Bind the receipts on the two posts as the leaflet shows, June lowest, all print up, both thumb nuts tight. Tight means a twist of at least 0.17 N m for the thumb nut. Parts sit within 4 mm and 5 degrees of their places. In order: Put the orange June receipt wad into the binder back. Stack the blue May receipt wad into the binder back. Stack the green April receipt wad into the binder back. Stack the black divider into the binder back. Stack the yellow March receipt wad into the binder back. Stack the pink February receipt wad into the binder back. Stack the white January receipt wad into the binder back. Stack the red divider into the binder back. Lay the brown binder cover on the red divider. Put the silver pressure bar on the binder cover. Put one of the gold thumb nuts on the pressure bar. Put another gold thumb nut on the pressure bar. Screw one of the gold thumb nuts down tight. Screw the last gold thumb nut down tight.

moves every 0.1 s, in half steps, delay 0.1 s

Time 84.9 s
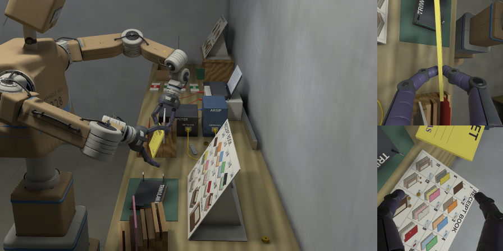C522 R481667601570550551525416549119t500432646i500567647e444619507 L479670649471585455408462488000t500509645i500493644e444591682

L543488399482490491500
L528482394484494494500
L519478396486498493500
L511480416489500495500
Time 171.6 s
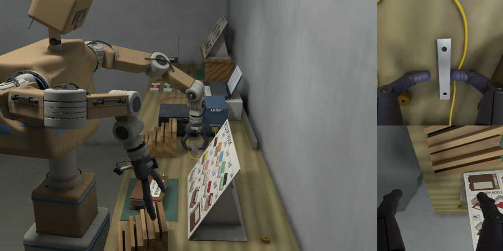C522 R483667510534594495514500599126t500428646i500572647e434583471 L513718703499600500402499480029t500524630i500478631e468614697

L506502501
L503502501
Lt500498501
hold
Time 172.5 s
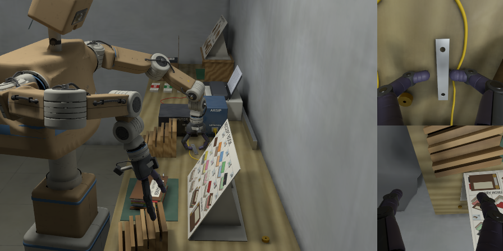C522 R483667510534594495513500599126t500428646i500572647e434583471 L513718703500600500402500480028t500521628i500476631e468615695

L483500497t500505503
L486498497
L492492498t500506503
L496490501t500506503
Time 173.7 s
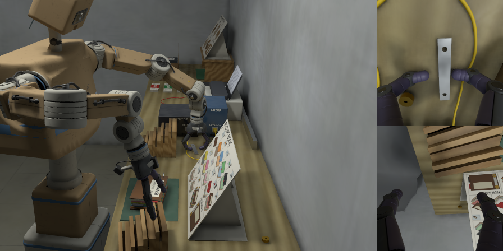C522 R483667510534594495513500599126t500428646i500572647e434583471 L514718704500600500402500480033t500525630i500476630e468616695

L496502498
hold
hold
Lt500496501i500504501
hold
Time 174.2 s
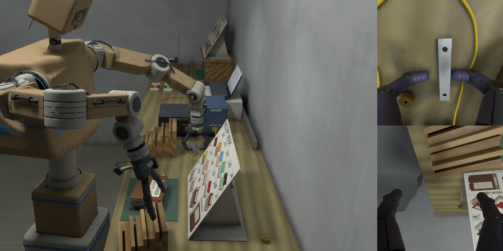C522 R483667510534594495514500599126t500428646i500572647e434583471 L514718704500600500402500480033t500525630i500476630e469616694

Li500504501
Lt500497500i500504500
Li500505500
Lt500497500
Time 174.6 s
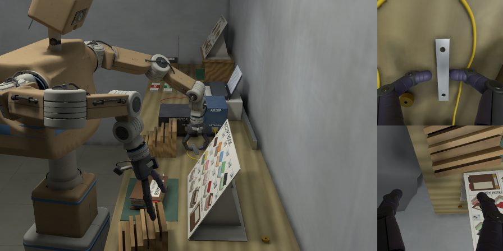C522 R483667510534594495513500599126t500428646i500572647e434583471 L514718703500600500402500480024t500521630i500480630e469616694

Lt500497501i500504501
Lt500497501i500504501
Lt500497501i500504501
Lt500496500i500504500
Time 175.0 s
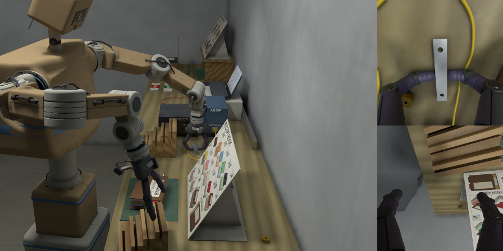C522 R483667510534594495513500599126t500428646i500572647e434583471 L514718703500600500402500480016t500518630i500485630e469616694

Lt500501500i500501500
Lt500499499i500504498
Lt500497498i500507496
Lt500495498i500509496
hold
Lt500494498i500509496
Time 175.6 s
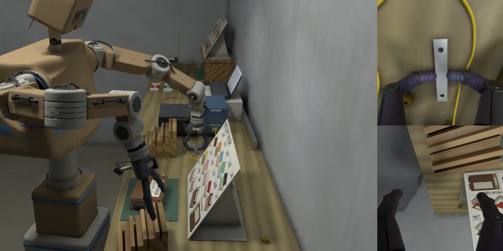C522 R483667510534594495513500599126t500428646i500572647e434583471 L514718703500600500402500480013t500518629i500488629e469616694

hold
hold
L496492501
L494482499502502499500
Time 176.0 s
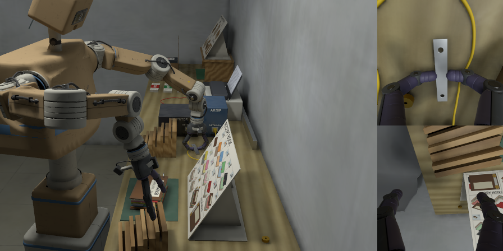C522 R483667510534594495513500599126t500428646i500572647e434583471 L514718703500600500402500480013t500517629i500488629e469616694

L496464493
L495450482500506500500
L492450450497518502500
L491456415497532502500
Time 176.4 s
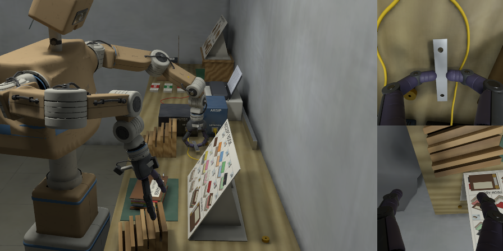C522 R483667510534594495513500599126t500428646i500572647e434583471 L514713702500600500402500482013t500517629i500487629e468611699

L489464399497538502500e518470480
L490466396495538503500e520472469
L489468399495538503500e523478463
L488468397495540503500
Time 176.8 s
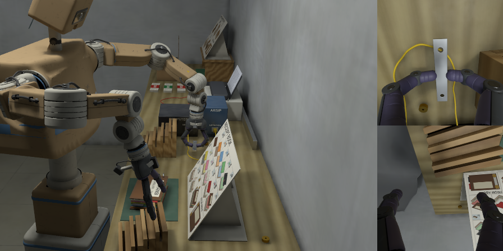C522 R483667510534594495514500599126t500428646i500572647e434583471 L512704680498600498401499510013t500517629i500487629e471602696

L485468399497540502500
L482472406497538502500
L477472409497538502500
L472476415497538502500
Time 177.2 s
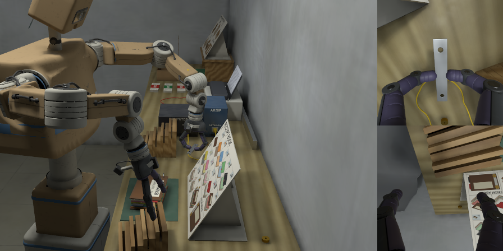C522 R483667510534594495514500599126t500428646i500572647e434583471 L510699662496600496406498535013t500517629i500487629e473600690

L468476420498538501500e514480457
L466478424497538499500
L463480428497538499500
L462482429500538500500
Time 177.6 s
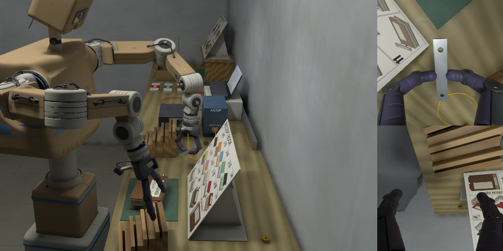C522 R483667510534594495513500599126t500428646i500572647e434583471 L504695644495600496420498560013t500517629i500487629e476596682

L461484432500540500500
L459484436499540498500
L457488440499538498500
L456492445499538498500
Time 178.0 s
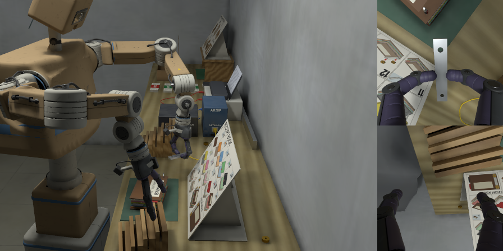C522 R483667510534594495514500599126t500428646i500572647e434583471 L495691628495600497443499582013t500517629i500487629e478594672

L453494452499538498500
L452496458499538498500e502490460
L453500462501538497500
L449502464501540497500
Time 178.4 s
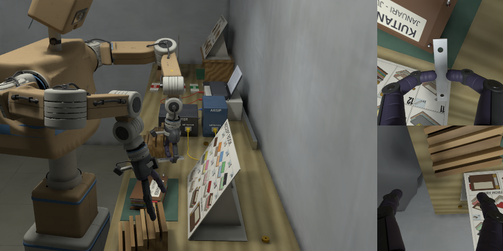C522 R483667510534594495514500599126t500428646i500572647e434583471 L485691618496600499468500595013t500517629i500487629e479592663

L448504465501540497500
L449502467501538497500
L453504469501534497500
L457508471499532498500
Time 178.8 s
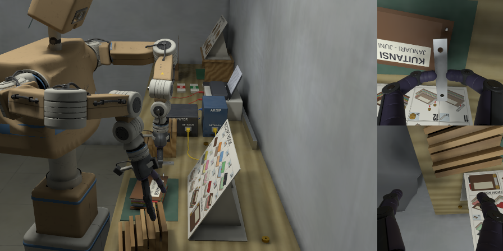C522 R483667510534594495514500599126t500428646i500572647e434583471 L475692611498600500496500600013t500517629i500487629e479593655

L472520483499522498500
L486530493499510498500
L494522499
L497508502500502500500
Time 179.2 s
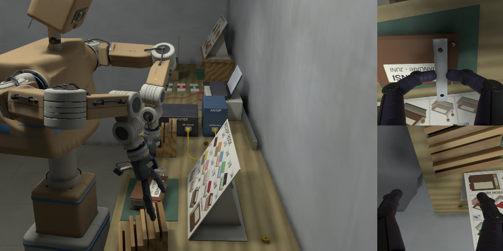C522 R483667510534594495514500599126t500428646i500572647e434583471 L470697607499600500510500600013t500517629i500487629e478597651

hold
hold
L498496501
hold
L499498503
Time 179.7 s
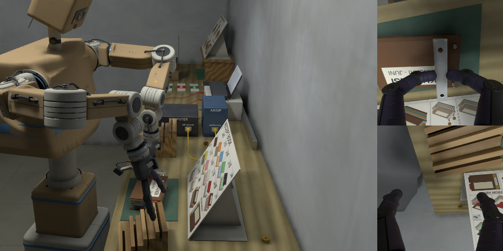C522 R483667510534594495513500599126t500428646i500572647e434583471 L470697607500600500510500599013t500517629i500487629e478597650

L501498504
hold
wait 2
L499502520499498498500
L502508535
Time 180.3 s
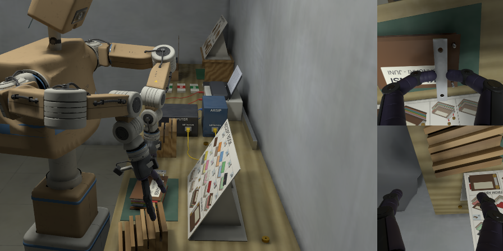C522 R483667510534594495513500599126t500428646i500572647e434583471 L470698607500600500510500599013t500517629i500487629e478597651

L504510534
L501506519
L498504508
L498506504
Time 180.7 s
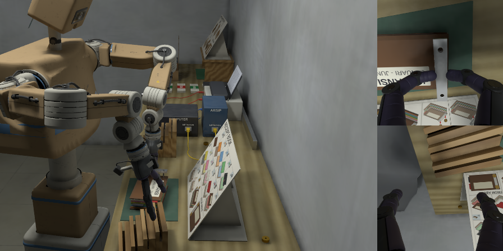C522 R483667510534594495513500599126t500428646i500572647e434583471 L471700613500600500509500600013t500517629i500487629e479598656

L498510501
L498512501
hold
hold
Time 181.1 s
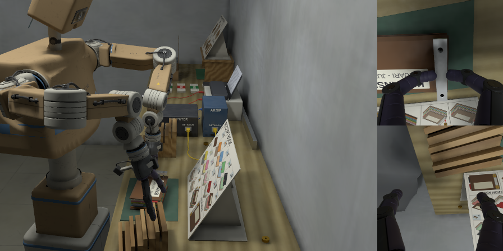C522 R483667510534594495514500599126t500428646i500572647e434583471 L471702613500600500509500600013t500517629i500487629e479600656

hold
L498510501e499506496
L498522501e499510496
L498516501
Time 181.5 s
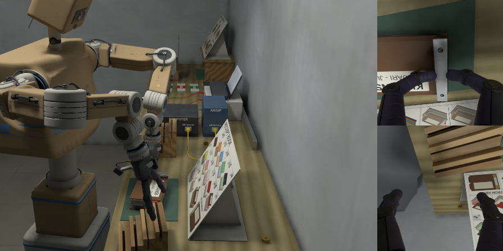C522 R483667510534594495513500599126t500428646i500572647e434583471 L471704613500600500509500600013t500517629i500487629e479601655

L499504503499500498500
hold
hold
Lt500496498i500507497
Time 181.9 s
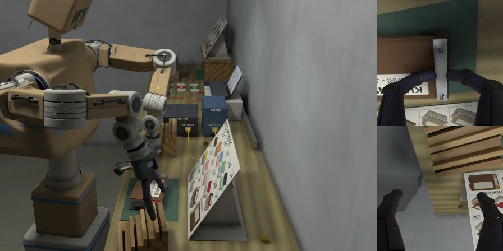C522 R483667510534594495513500599126t500428646i500572647e434583471 L471706613501600499509501600013t500517629i500487629e479602655

Lt500499499i500503499
Lt500501500i500499500
Lt500503500i500497500
Lt500505500i500495500
Lt500506501i500491501
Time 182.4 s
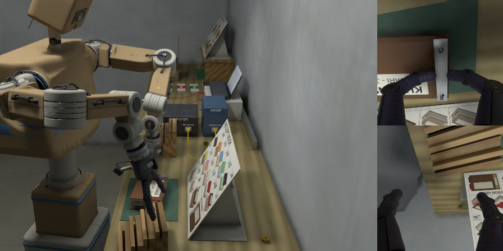C522 R483667510534594495514500599126t500428646i500572647e434583471 L471706613501600499509501600017t500519629i500486629e479602655

Lt500505501i500490501
Lt500501501i500491501
Li500493501
Lt500498500i500495501
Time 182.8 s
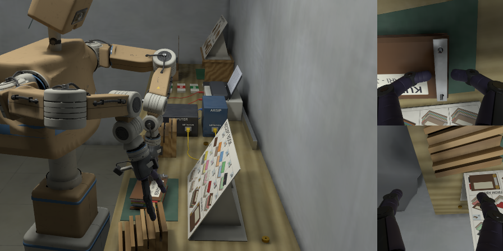C522 R483667510534594495513500599126t500428646i500572647e434583471 L471706613501600499509501600030t500524630i500478630e479602655

Lt500499500i500497502
L497496502
L497488502i500499502
L497468502498502501500
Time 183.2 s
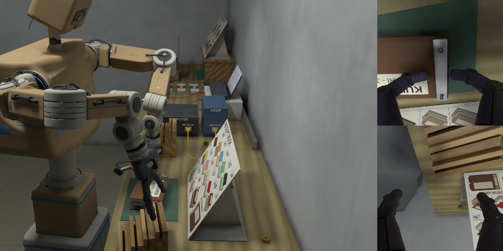C522 R483667510534594495513500599126t500428646i500572647e434583471 L471705613501600499509501600032t500523630i500474631e479602655

L497450502500502500500i500503500
L496450493506502498500i500504499
L493458486509500496500
L497456495504500499500
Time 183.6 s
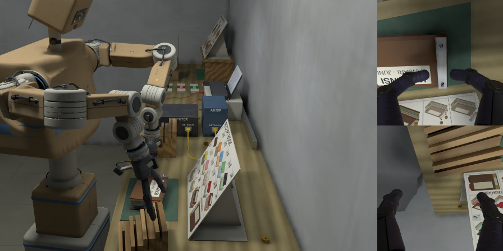C522 R483667510534594495514500599126t500428646i500572647e434583471 L471695612502600502510498599029t500523630i500477631e478594653

L502456511495498503500
L503470515492498503500
L500486510
hold
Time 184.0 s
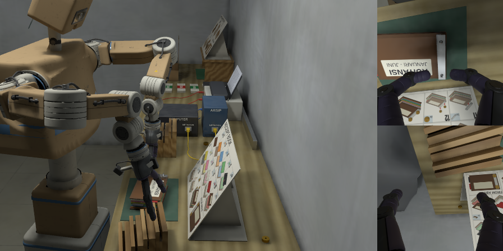C522 R483667510534594495513500599126t500428646i500572647e434583471 L471689613501600499509501600028t500523630i500478631e479591658

hold
hold
hold
L499500503
L498500504
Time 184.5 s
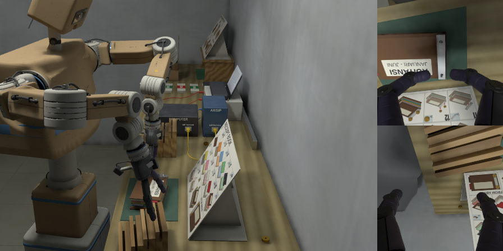C522 R483667510534594495513500599126t500428646i500572647e434583471 L471689613500600499510501600028t500523630i500478631e479590658

L498500504
hold
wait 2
Lt500502502i500498502
Lt500512510i500488510
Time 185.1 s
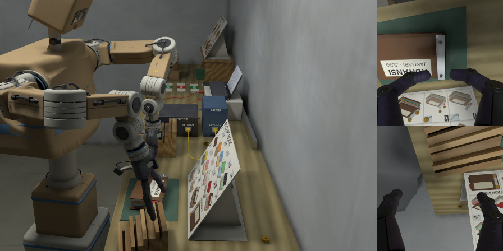C522 R483667510534594495513500599126t500428646i500572647e434583471 L471690613500600499510501600029t500523630i500478631e479591658

Lt500528517i500469517
Lt500543514i500460514
Lt500537507i500464507
Lt500525500i500474500
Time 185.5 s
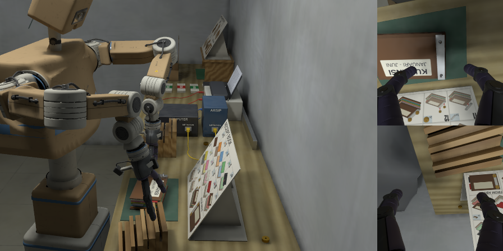C522 R483667510534594495513500599126t500428646i500572647e434583471 L471690613500600499510501600095t500557648i500445648e479591658

Lt500512498
Li500494499
hold
L507494510499498503500t500488500i500512500
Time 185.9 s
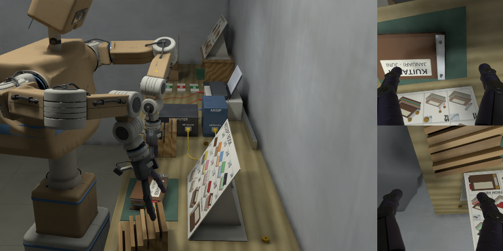C522 R483667510534594495513500599126t500428646i500572647e434583471 L471690613500600499510501600126t500575646i500426647e479591658

L521488527496498508500t500487500
L540480548492496513500t500488500i500511500
L558474567488492518500t500492499i500510499e490482592
L570470578487490521500t500494500i500511500e485482585
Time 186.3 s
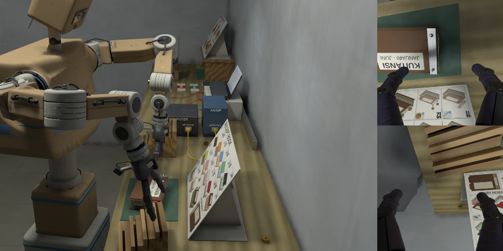C522 R483667510534594496513500599126t500428646i500572647e434583471 L477687620494600495507505600106t500561646i500438647e479590667

L572468582487490523500t500495500i500511500e484488569
L572470584487492521500t500495500i500511500e486492551
L570474583490492517500t500493500i500511500
L569478584494494509500t500492500i500511500
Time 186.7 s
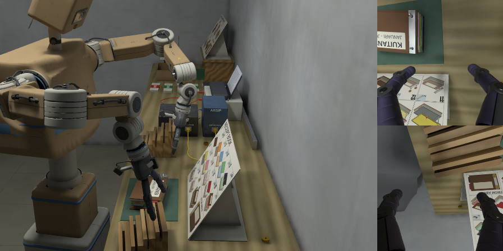C522 R483667510534594495514500599126t500428646i500572647e434583471 L493681637479597485499515599086t500554646i500451647e475586683

L563486586497496499500t500492500i500512500
L561494589500496490500t500492500i500512500
L557502592505498482500t500493500i500512500e494516523
L553510592509498474500t500492500i500505500e488522532
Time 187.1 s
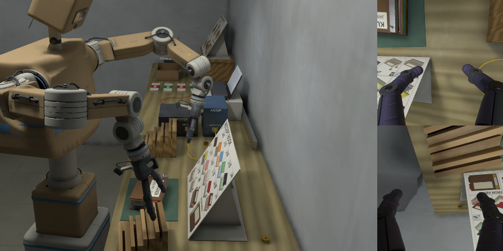C522 R483667510534594495513500599126t500428646i500572647e434583471 L508679657483597483496517598060t500543646i500466647e473587689

L547518594513494469500t500490500i500505500
L539524594515490468500t500488500i500503500
L531530595516486470500t500499500i500504499
L520536597515480473500t500496499i500510498
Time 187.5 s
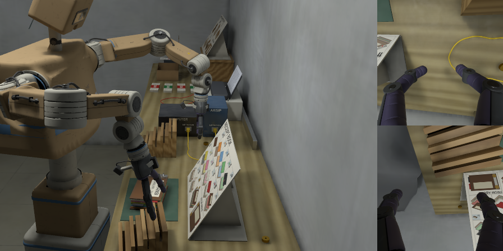C522 R483667510534594495513500599126t500428646i500572647e434583471 L517684675501599490493510599045t500533646i500471647e470589697

L515540596515472475500t500498500i500502500
L508540591514470478500t500492499i500507499
L504542592513468479500t500496501i500496501
L502542588513468479500t500498500
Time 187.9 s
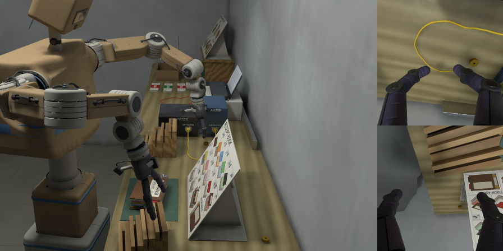C522 R483667510534594495513500599126t500428646i500572647e434583471 L521693696517598501476503597036t500529646i500476646e464594707

L502544588513468479500
L503536573510472483500e483540514
L503526558508478487500
L500516536506486491500
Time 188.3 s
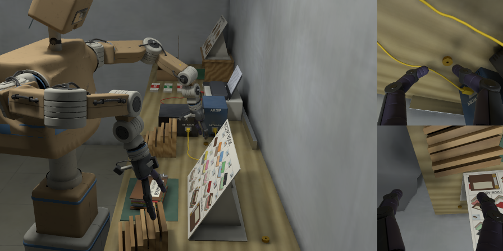C522 R483667510534594495514500599126t500428646i500572647e434583471 L522701713527595513456500590039t500528646i500473647e459602712

L497506514503492493500
hold
L498496497
hold
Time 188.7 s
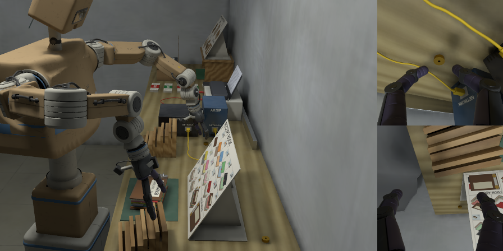C522 R483667510534594495513500599126t500428646i500572647e434583471 L523703717530594516451500587039t500528646i500472647e457604713

L502506499
L507522500502502499500
L512530499
L511530502
L509524503
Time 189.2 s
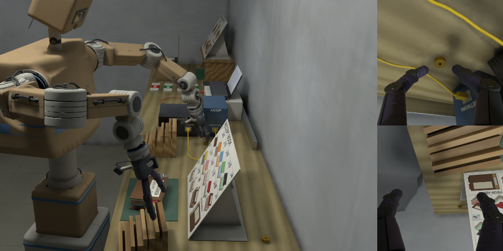C522 R483667510534594495513500599126t500428646i500572647e434583471 L524708717530594517452500588039t500528646i500472647e460607710

L507522503
L503514501
L498506501
hold
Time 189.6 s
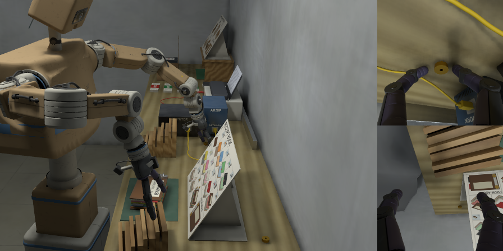C522 R483667510534594495513500599126t500428646i500572647e434583471 L526713718530594517452500588039t500528646i500472647e462612707

hold
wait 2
L498494497
L497494495
hold
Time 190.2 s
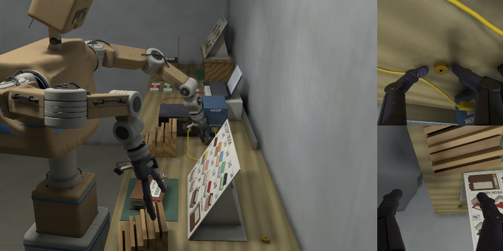C522 R483667510534594495514500599126t500428646i500572647e434583471 L526713718530594517452500588039t500528646i500472647e462612707

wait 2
Lt500488500i500512500
hold
Lt500488500i500512500
Lt500497499i500506498
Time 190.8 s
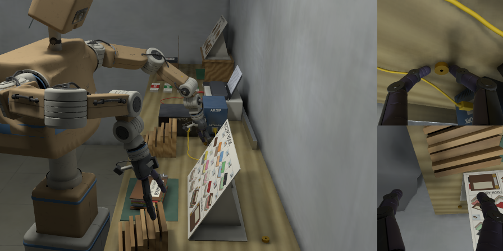C522 R483667510534594495513500599126t500428646i500572647e434583471 L526713718530594517452500588021t500519646i500481647e462612707

Lt500494498i500511496
Lt500490495i500516493
hold
Lt500488495i500516494
